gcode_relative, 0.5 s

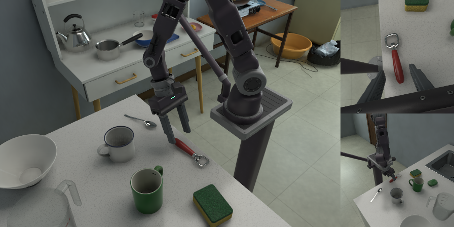R 322 -65 53, -4 38 -92, 99 11 0, 56. Camera 722 407 669, -46 -60 -65, -78 62 -1

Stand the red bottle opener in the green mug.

G91 G1 X1.2 Y-0.7 Z-27.7 A0.0 B-0.1 C0.5 S55.7
